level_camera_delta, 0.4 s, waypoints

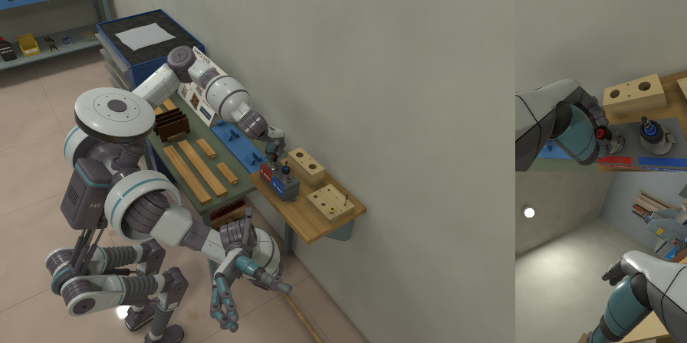R -6 766 406, 64 -16 -75, -77 -23 -60, 119, tips 21 -14 152, 30 130 154, 6 130 154. L 54 1081 1222, -1 100 0, -55 0 -84, 23, tips 22 -36 153, 34 -79 154, 8 -80 154. Camera 1217, -1 69 72, 100 1 0

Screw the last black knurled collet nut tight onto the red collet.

R500500500500500500500t500500500i500500500m500500500 L500499501499567499501t500500499i500499500m500499500
